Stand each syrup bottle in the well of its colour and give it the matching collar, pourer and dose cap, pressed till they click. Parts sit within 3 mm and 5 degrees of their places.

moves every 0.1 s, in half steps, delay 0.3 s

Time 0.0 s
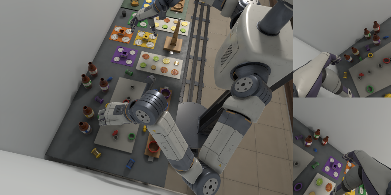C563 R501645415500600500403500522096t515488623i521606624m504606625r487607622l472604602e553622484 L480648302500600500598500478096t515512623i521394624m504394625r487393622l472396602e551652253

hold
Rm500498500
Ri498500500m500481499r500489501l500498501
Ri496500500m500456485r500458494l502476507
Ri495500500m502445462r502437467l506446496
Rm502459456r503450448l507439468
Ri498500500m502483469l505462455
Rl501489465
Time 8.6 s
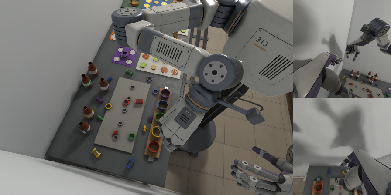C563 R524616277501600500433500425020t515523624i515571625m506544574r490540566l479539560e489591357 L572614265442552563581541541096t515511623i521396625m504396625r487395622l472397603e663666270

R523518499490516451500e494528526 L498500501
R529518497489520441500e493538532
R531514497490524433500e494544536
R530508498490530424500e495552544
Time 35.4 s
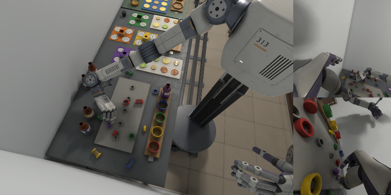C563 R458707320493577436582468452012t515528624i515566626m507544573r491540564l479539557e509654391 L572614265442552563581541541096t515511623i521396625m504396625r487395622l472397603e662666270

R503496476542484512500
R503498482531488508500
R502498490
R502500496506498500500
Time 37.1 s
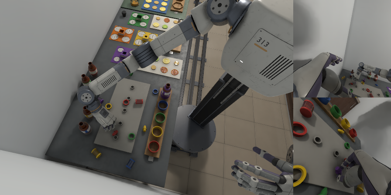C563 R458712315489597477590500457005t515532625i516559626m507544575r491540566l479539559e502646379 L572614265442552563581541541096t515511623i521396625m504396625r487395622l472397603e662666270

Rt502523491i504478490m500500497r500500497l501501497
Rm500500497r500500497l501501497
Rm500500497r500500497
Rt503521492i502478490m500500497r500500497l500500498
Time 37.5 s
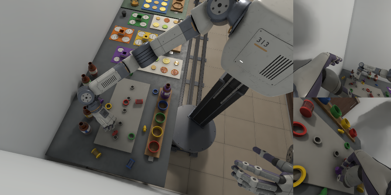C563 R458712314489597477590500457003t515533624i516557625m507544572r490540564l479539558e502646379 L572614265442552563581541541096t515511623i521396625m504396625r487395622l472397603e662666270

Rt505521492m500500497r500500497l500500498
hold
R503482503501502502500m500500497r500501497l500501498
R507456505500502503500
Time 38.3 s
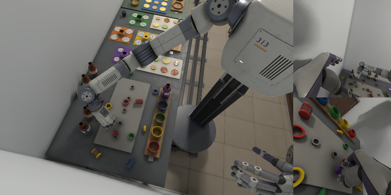C563 R459709315488597477590501456002t515534624i517557625m507544565r490541557l479541552e503647382 L572615264442552563581541541096t515511623i521396625m504396625r487395622l472397603e662666270

R549444524492526543500t502517494i503483494r500502499
R556444526492528549500t501515495i502485495
R563442528492530555500t501512496i502488496e555500598
R570446530488532557500t501509497i502490496e570512582
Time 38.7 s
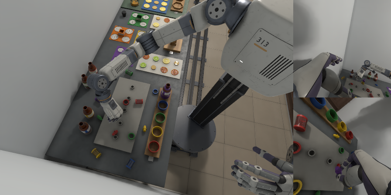C563 R465696320467592477583516446003t516533624i516558626m507545563r490542556l478542551e507650405 L572614265442552563581541541096t515511623i521396625m504396625r487395622l472397603e662666270

R573452533488534557500t501510497i502488496e587530562
R574462534490532556500t501515495i502485494e606546544
R571472534490532553500t502517494i503483493e627558525
R570480535490532553500t502520493i504481492e658564509
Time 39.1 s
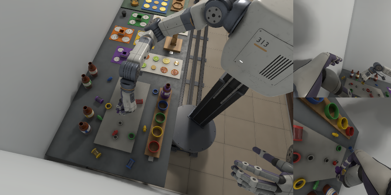C563 R476684326432571482559538429003t516533624i516558626m507545563r490543556l478542551e518650425 L572614265442552563581541541096t515511623i521396625m504396625r487395622l472397603e662666270

R567486535492530552500t502522492i504479491e673554502
R566490533493530551500i502478490
R563496533493528548500
R561500535493528548500
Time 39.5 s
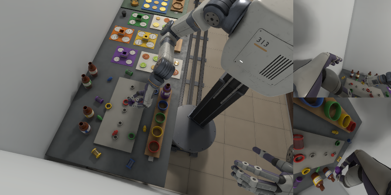C563 R490677333408540496525547415003t516533624i518557626m507545563r490543556l478542551e543661432 L572614265442552563581541541096t515511623i521396625m504396625r487395622l472397603e663666270

R560504533495528546500e630484494
R561504532495528546500e569484501
R560504530493526548500e509492508
R562504536492528552500t504522492e493502501
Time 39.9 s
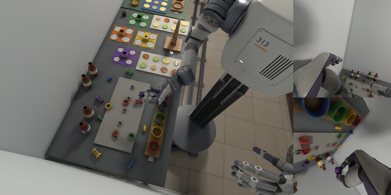C563 R502674342401509514492545411003t515533624i517557625m507545563r490543556l478542551e578664431 L572614265442552563581541541096t515511623i521396625m504396625r487395622l472397603e662666270

R567502538491532557500e485514486
R572502541491534557500e487520472
R576504543491534557500e481524466
R568508539492528546500e484520469
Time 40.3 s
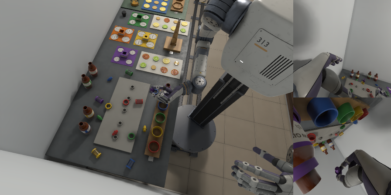C563 R515674349408479532462532413003t515533624i517557625m507545563r490543556l478542551e586662432 L572614265442552563581541541096t515511623i521396625m504396625r487395622l472397603e662666270

R554514533495520531500e493514477
R536526524497514518500
R521538516499508511500
R509534508
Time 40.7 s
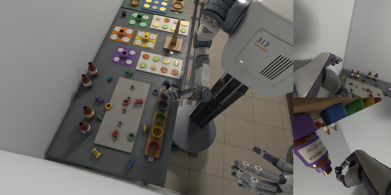C563 R531674358430451552437508423003t516533624i517557625m507545563r490543556l478542551e583666427 L572614265442552563581541541096t515511623i521396625m504396625r487395622l472397603e662666270

R503518503t503519493i502482493
Rt503512496i501488496
Rt503510497i500491497
hold
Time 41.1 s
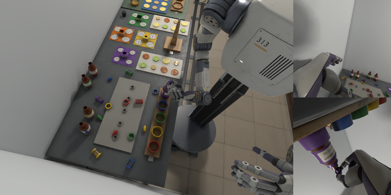C563 R537679362438446556433501426003t516533624i517557625m507545563r490543556l478542551e584667424 L572614265442552563581541541096t515511623i521396625m504396625r487395622l472397603e662666270

Rt501510497i501489496
R498504501
R498508501501500502500
R498514501
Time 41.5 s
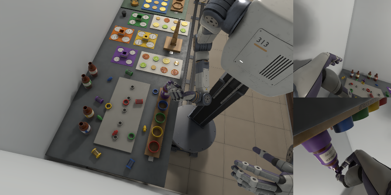C563 R537680362438446557432501426003t518533624i516558626m507545563r490543556l478542551e584667424 L572614265442552563581541541096t515511623i521396625m504396625r487395622l472397603e662666270

R498516501
R500512500
hold
hold
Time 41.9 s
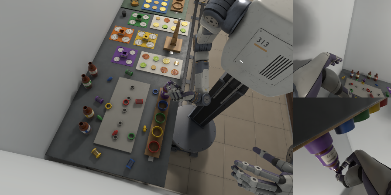C563 R537682362438445556432501426003t517533624i516558626m507545563r490543556l478542551e583668423 L572614265442552563581541541096t515511623i521396625m504396625r487395622l472397603e662666270

Rt500510497
hold
R500504500t500515495i503485494
R500510500t500519493i503481492
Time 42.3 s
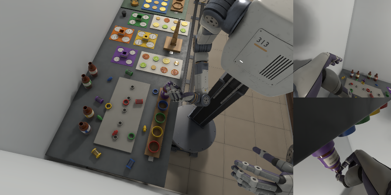C563 R537683362438445556432501426003t517533624i516558626m507545563r490543556l478542551e583668423 L572614265442552563581541541096t515511623i521396625m504396625r487395622l472397603e662666270

R500518500t501520493i503481492
R500524500
R500530500t505524491i505476490
R500532500t506527489i506471486
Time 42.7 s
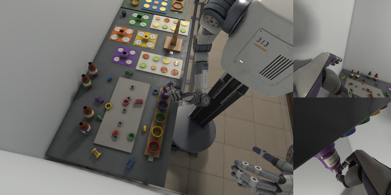C563 R537684362438445556432501426003t516533624i516557625m507545563r490543556l478542551e583668422 L572614265442552563581541541096t515511623i521396625m504396625r487395622l472397603e662666270

R500532500t507530486i507466482
Rt509533484i508462479
Rt513537481i509459475
Rt516539480i509458474
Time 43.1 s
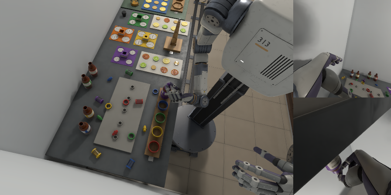C563 R537686363439444557432499426002t510535623i515560626m507545563r490543556l478542551e583669421 L573614265442552563581542541096t515511623i521396625m504396625r487395622l472397603e663666270

R506516498502502499500i509459474
hold
R504516499
R504514499t514530488i507467483
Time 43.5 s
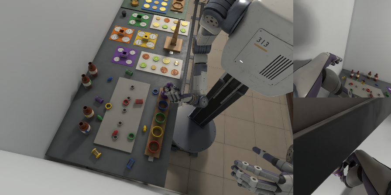C563 R536687363439445556433500426002t502535622i516559626m507545563r490543556l478542551e583669421 L572615265442552563581541541096t515511623i521396625m504396625r487395622l472397603e663666270

R506500500t505510498i502488496
R506486500t501498500i500501500
R503486500t501496500i500504500
R502484499500500500500t500499500i500501500
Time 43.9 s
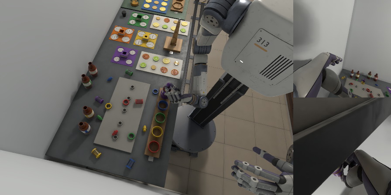C563 R536688363439445557432499427001t501536622i516558626m507545563r490543556l478542551e583669421 L572614265442552563581541541096t515511623i521396625m504396625r487395622l472397603e663666270

R509466492499500498500t499497500i499503500
R515442484496500495500t503491501i499508500m500500502r500499502l500499501
R512430487492500491500t507489501i499511499m500497504r500496504l501497503
R502434496488500486500t510492502i500508500m500500505r500499505l500498504
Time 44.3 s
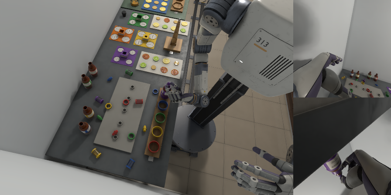C563 R537685363439445557432500427005t502533622i516561626m507545563r490543556l478542551e583669422 L572614265442552563581541541096t515511623i521396625m504396625r487395622l472397603e662666270

R481448506483500483500t508496501m500500504r500499503l500500505
R458464512478500477500t506499501m500500506r500501504l500499504
R429478521469500466500m499500506r500500504l501499504
R407486530461500457500
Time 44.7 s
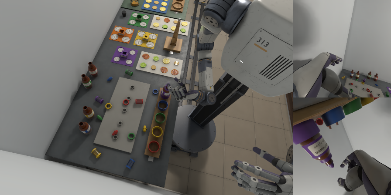C563 R539673361436452560432501427019t508524623i515571626m507543566r490541559l478540554e586666425 L572614265442552563581541541096t515511623i521396625m504396625r487395622l472397603e662666270

R395492534455500454500i500499499m500500502r500500502
R392496537453500451500m500500501r500500502l500500501
R391500538453500451500r500499501e449484536
R392502537453500451500t501500500r500499501e443484535
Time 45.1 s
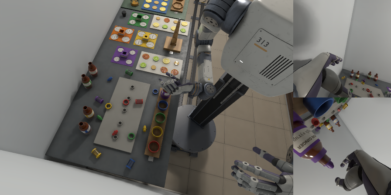C563 R525668365428481567432501427020t514522624i515571626m506544573r490541564l479539559e584664430 L572614265442552563581541541096t515511623i521396625m504396625r487395622l472397603e662666270

R395502534454500452500e463488524
R402504534457500456500e469490519
R405502534459500459500
R404502535461500460500
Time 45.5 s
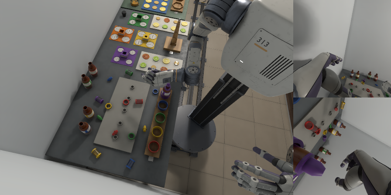C563 R503670372430528566432501427020t514522624i515571625m506544574r490540566l478539560e575661437 L572614265442552563581541541096t515511623i521396625m504396625r487395622l472397603e663666270

R404504535459498459500
R402508536458500457500
R398506538457500456500
R389506540461500460500
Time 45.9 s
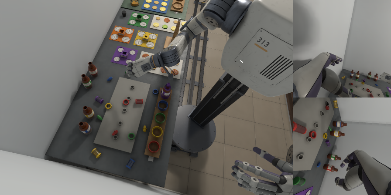C563 R484672378444564553432501427020t515522624i515571625m506544574r490540566l478539560e565658441 L572614265442552563581541541096t515511623i521396625m504396625r487395622l472397603e663666270

R382508541468500469500
R378512542480500483500
R379514540
R388516538
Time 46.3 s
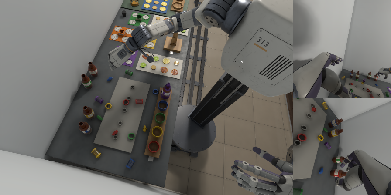C563 R463674385468589531432501426020t515522624i515571625m506544574r490540566l478539560e549651445 L572614265442552563581541541096t515511623i521396625m504396625r487395622l472397603e663666270

R401518532
R427518523
R455520515
R480528507
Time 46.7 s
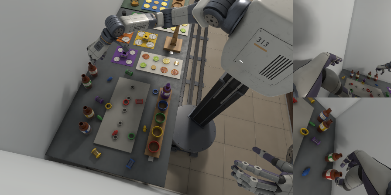C563 R438677393475594523432500426020t515522624i515571625m506544574r490540566l478539560e533646444 L572614265442552563581541541096t515511623i521396625m504396625r487395622l472397603e663666270

R493534504
R500526500
hold
hold
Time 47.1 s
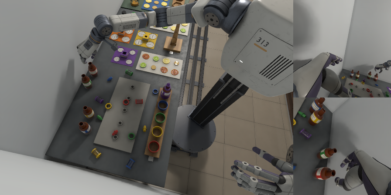C563 R427681397475594523432500426020t515522624i515571625m506544574r490540566l478539560e526643441 L572614265442552563581541541096t515511623i521396625m504396625r487395622l472397603e663666270

hold
R498520501
R495538504t500505500i500497500
R495544504
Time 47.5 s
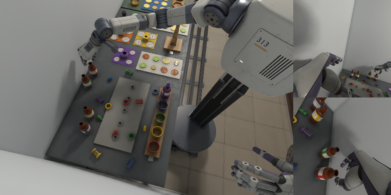C563 R427684397475594523432500426020t515522624i515571625m506544574r490540566l478539560e527644440 L572614265442552563581541541096t515511623i521396625m504396625r487395622l472397603e663666270

R497534503t500505500i500497500
R498518501t500505500i500497500
R500506500t500504500i500497500
Rt500499500i500496500
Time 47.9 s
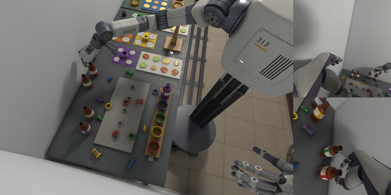C563 R426690397475594523432500426016t515526624i516569625m506544574r490540566l478539560e527646439 L572614265442552563581541541096t515511623i521396625m504396625r487395622l472397603e663666270

hold
Ri500496500
Ri500496500
Ri500496500
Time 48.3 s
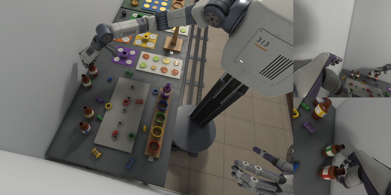C563 R426692398475594523432500426011t515529625i516565625m506544574r490540566l478539560e527646439 L572614265442552563581541541096t515511623i521396625m504396625r487395622l472397603e663666270

Ri500496500
Rt500503500i500499500
R500500500500502500500t500508498i500495498m500500499r500500499l501500499
Rt501513497i501490497m500500497r500500497l501500497
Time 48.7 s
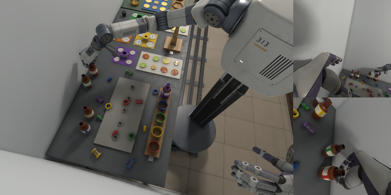C563 R426692397475594523432500426011t515526625i516561625m506544574r490540566l478539560e527646439 L572614265442552563581541541096t515511623i521396625m504396625r487395622l472397603e663666270

Rt501514496i502488496
R500500500m500500497r500500497l501500497
Rt501514497i502487496m500500497r500500497l501501497
Rm500500497
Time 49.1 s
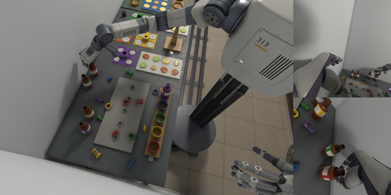C563 R426692398475594524432500427009t515528624i516560625m506544573r490540565l479539558e527647439 L572614265442552563581541541096t515511623i521396625m504396625r487395622l472397603e663666270

R500496500m500500497r500500497l500500498
R502474499t501514496m500500497r500500497l500500498
R503450495
R513440484500498500500m500500497r500501498l500501498
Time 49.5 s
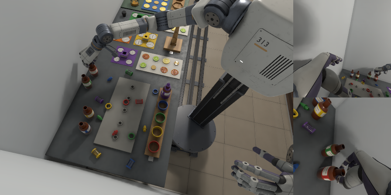C563 R426692398475594523432500427009t515528625i516560625m506544569r490540561l479540555e527647439 L572614265442552563581541541096t515511623i521396625m504396625r487395622l472397603e663666270

R526446469500496500500
R545452445500492500500m500500497l500501499
R561454427500488500500m500501498r499501499l500501499
R572458415500482500500
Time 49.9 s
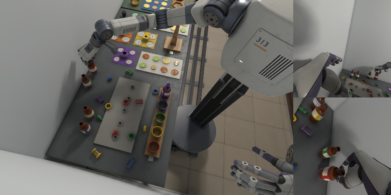C563 R427684396475594523432500427008t515529624i516560626m506544566r491540558l479540552e527645440 L572614265442552563581541541096t515511623i521396625m504396625r487395622l472397603e663666270

R577460408500478500500
R580466403500476500500r500502499
R578472404500476500500
R581480401499474498500
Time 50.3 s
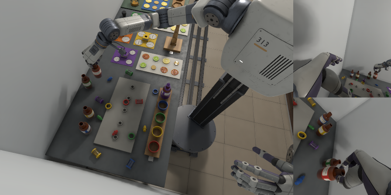C563 R438675383473594521438500421009t515529624i516560626m506545563r490541557l478541551e529645441 L572614265442552563581541541096t515511623i521396625m504396625r487395622l472397603e663666270

R580488403499474498500
R581496401500476500500
R581500401500476500500
R584504402500476500500
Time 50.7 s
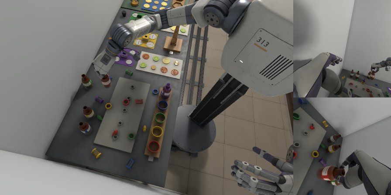C563 R455669363469594516453500412009t515529624i516560626m506545563r490543556l478541551e527645440 L572614265442552563581541541096t515511623i521396625m504396625r487395622l472397603e662666270

R581506401500476500500
R581508401500476500500e482534439
R581508401499476498500e487540429
R581510401499474498500e492542423
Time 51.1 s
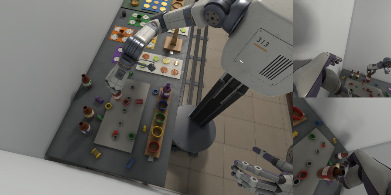C563 R472669343466594511468500405009t515529624i516560626m506545563r490543556l478541551e522647434 L572614265442552563581541541096t515511623i521396625m504396625r487395622l472397603e662666270

R580508403500474500500
R581508401500476500500
R583508403500476500500
R584510402500478500500
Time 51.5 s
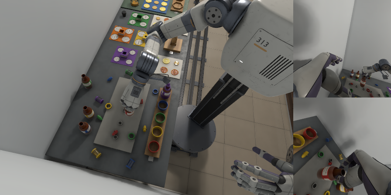C563 R488671323465594505485500401009t515529624i516560626m506545563r490543556l478541551e519654420 L572614265442552563581541541096t515511623i521396625m504396625r487395622l472397603e662666270

R580510405500480500500
R569512417499486498500
R553514433499492498500
R536522456
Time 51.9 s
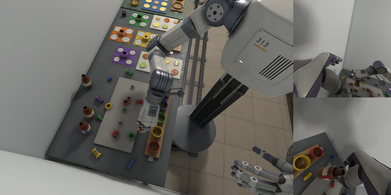C563 R505673303464593500502501400009t515529624i516560626m506545563r490543556l478541551e520661401 L572614265442552563581541541096t515511623i521396625m504396625r487395622l472397603e662666270

R522528476
R509520492
R502508499498498501500
R498500501
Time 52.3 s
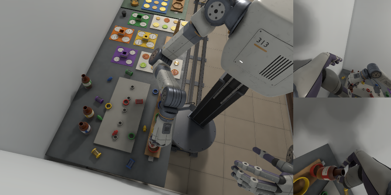C563 R517677289465594498508501400009t515529624i516560626m506545563r490543556l478541551e524665387 L572614264442552563581541541096t515511623i521396625m504396625r487395622l472397603e662666270

hold
hold
R500502500499500498500
R501504502497500497500
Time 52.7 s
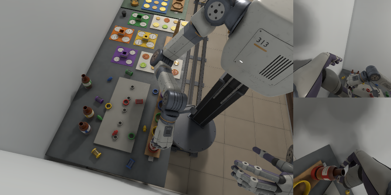C563 R518680287464593497509500400009t515529624i516560626m506545563r490543556l478541551e525666387 L572614265442552563581541541096t515511623i521396625m504396625r487395622l472397603e662666270

R501510502497500497500
R500512500
hold
R500502500
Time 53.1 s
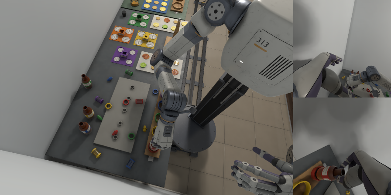C563 R518680287465594496509499400009t515529624i516560626m506545563r490543556l478541551e525666388 L572614265442552563581541541096t515511623i521396625m504396625r487395622l472397603e662666270

hold
hold
R501510502
R501522502
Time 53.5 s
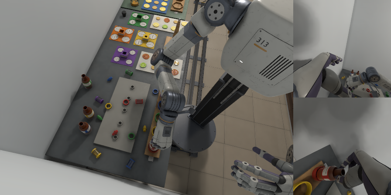C563 R518682287466594495509498400009t515529624i516560626m506545563r490543556l478541551e526666389 L572614265442552563581541541096t515511623i521396625m504396625r487395622l472397603e662666270

R501528502
R500524500t500510498i501490497
R500516500t500503499i501497499
R502508499t500499500i500501500
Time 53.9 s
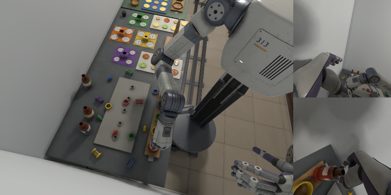C563 R518684288466594495509498400009t515529624i516560626m506545563r490543556l478541551e526667390 L572614265442552563581541541096t515511623i521396625m504396625r487395622l472397603e662666270

Rt500497500i500503500
Rt500495500i499505500
R500500500t500493500i499509500m500498503r500498504l500500503
Rt500495500i499507500m500499503r500499503l500499503
